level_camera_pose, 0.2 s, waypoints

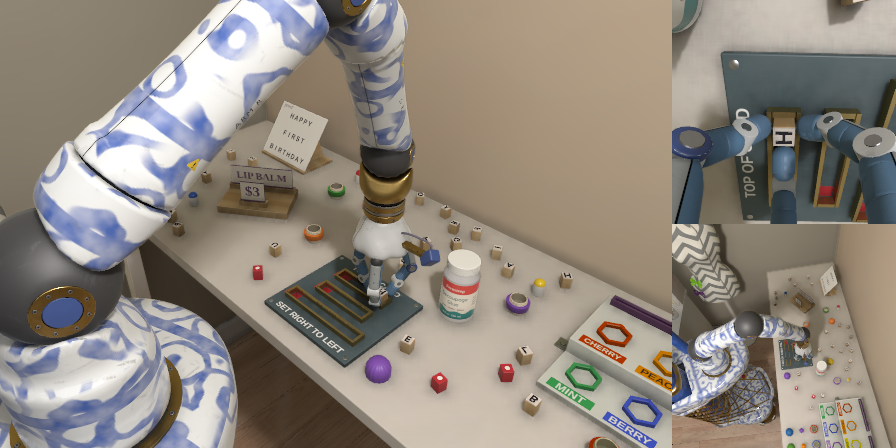R 71 598 686, 0 100 0, -97 0 -26, 20, tips 0 -19 147, 17 10 146, -13 7 145. Base. Camera 1361, 0 56 83, 100 0 0
R518649422500600500403500474020t500500500i500500500m500500500 B500500500

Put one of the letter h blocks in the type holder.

R518649422500600500403500474027t500498500i503501500m495502501
